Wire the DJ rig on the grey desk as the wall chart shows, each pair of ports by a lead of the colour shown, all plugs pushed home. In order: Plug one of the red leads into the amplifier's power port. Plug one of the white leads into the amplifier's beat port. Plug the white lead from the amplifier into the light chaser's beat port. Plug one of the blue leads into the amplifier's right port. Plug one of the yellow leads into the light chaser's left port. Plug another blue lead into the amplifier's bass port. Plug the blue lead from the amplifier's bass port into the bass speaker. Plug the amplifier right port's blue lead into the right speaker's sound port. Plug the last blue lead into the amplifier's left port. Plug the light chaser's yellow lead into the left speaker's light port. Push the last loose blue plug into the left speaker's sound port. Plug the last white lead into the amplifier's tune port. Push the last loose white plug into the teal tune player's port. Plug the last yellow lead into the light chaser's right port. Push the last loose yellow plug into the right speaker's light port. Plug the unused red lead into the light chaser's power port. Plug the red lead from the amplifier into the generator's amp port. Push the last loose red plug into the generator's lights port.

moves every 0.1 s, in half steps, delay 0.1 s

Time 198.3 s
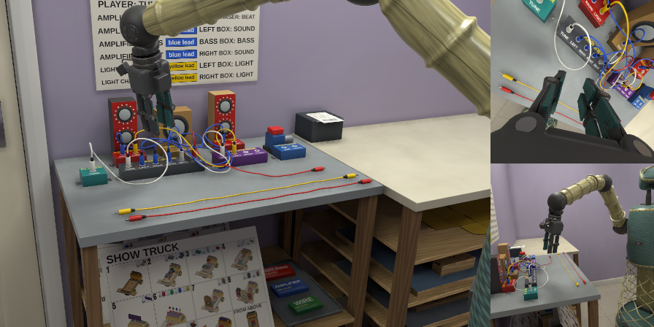C520 R455583546511597524564475573034e551497479

R608498524489480469500
R605498522489480469500
R603496523489480469500
R603498523489480469500
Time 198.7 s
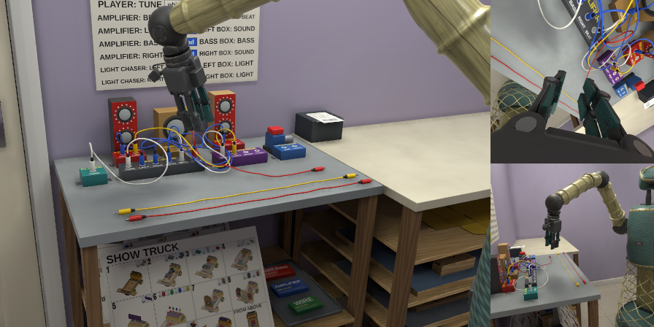C520 R478583551528594519545469584034e560489484

R603500523489480469500
R603500523489480469500e534482521
R603498521489480469500e534482521
R601498521489480469500
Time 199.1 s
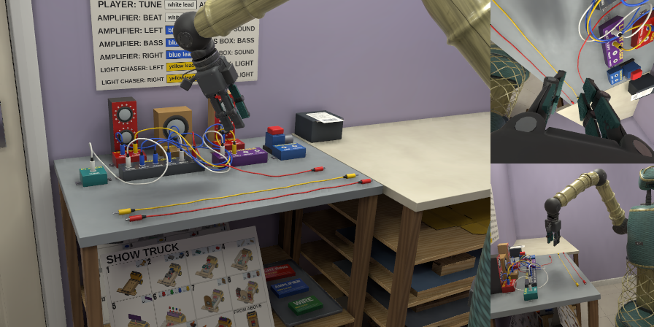C520 R500582556545588518525469592034e568484488

R599500519489478469500
R599500519489478469500
R601498521489480469500
R601500521489480469500
